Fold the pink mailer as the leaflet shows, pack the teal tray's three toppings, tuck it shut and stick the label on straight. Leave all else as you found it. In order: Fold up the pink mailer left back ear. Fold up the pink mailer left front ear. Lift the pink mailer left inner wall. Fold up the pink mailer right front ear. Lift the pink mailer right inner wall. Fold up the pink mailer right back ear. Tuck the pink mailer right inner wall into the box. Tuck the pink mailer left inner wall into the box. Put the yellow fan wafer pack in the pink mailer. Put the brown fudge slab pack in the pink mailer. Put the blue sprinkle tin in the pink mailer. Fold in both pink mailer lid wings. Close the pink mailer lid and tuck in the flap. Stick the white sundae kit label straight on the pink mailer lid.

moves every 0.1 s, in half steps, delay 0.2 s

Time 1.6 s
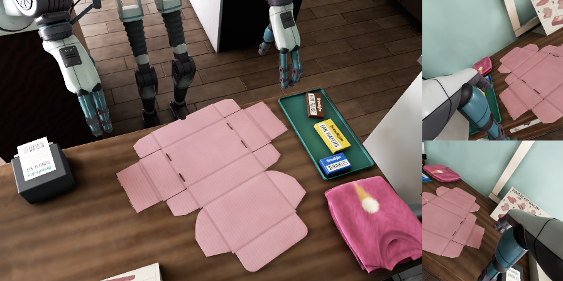C557 R439653372500600500542500409119t521486652i530630654m506630655e328632444 L555666424500600500458500591119t521513652i530370654m506370654e596654541

hold
R500488500e490472498 L500488500e488506498
R502466499497500499500e481426495 L501466497497500499500e469508498
R499444498e478400498 L500446496e456498499
R497444499497500499500e484406504 L500446500e451488501
R498462501e491422510 L499464503e449488508
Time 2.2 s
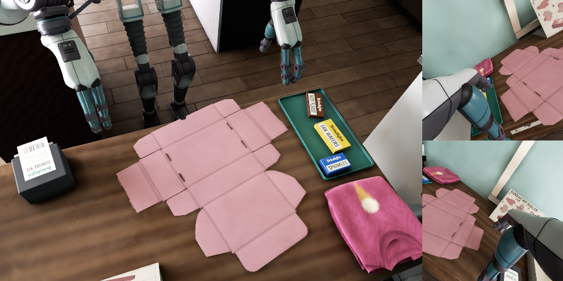C557 R439646371500600499542499409119t521486652i530630654m506630655e326620443 L555659423500600499458502591119t521513652i530370654m506370654e591654541

R499490503504500498500e495446509 L499490503e452502509
R499512503504500500500e498474505 L499512503503500501500e459520506
R500520500e500496500 L499520503e477522501
R501502497
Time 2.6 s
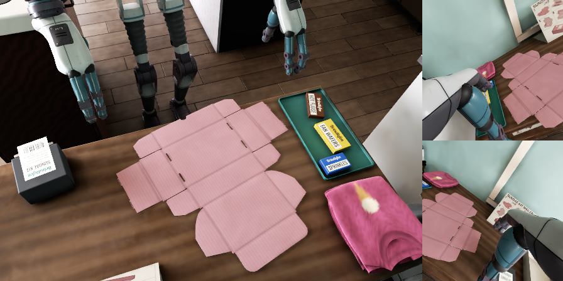C557 R439643372500600500542500409119t521486652i530630654m506630655e324608445 L555656424500600500458500591119t521513652i530370654m506370654e581655542

hold
L498496501
B501500500
B511500500
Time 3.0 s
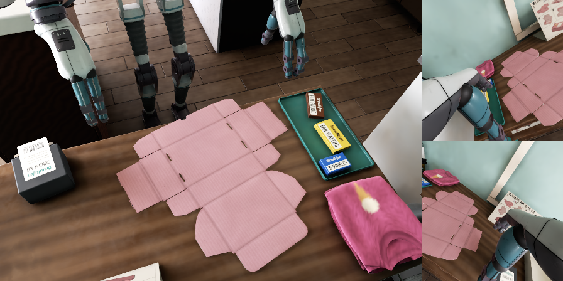C557 R439643372500600500542500409119t521486652i530630654m506630655e324608445 L555656424500600500458500591119t521513652i530370654m506370654e580656542

B526500500
B541499501
R507510486503500501500 L507510486 B548499501
B547500501
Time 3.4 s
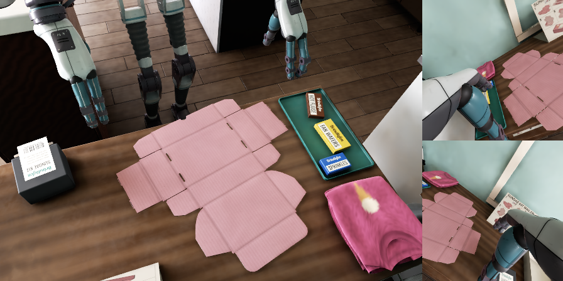C557 R442642364501600499542499409119t521486652i530630654m506630655e328608436 L558655416500600499458501591119t521514652i530370654m506370654e584656534

B538500501
B522500500
hold
hold
